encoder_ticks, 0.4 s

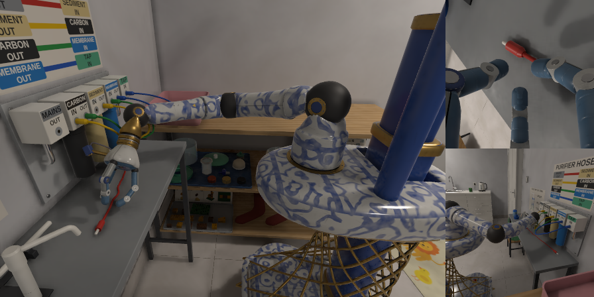R joints 46 103 95 84 114 -61 -55, 617 147 825, 9 74 -66, -6 -66 -75, 27, tips 0 -21 147, 19 11 146, -19 11 147. Torso joints 495. Base. Camera 297 602 1226, 5 -89 -46, -100 -6 1
2566,3224,3130,3005,3340,1352,1420,27,0,-21,147,19,11,146,-19,11,147,495,0,0,2048

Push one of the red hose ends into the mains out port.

2517,3232,3119,2974,3329,1380,1425,28,0,-21,146,19,11,146,-19,11,147,495,0,0,2048
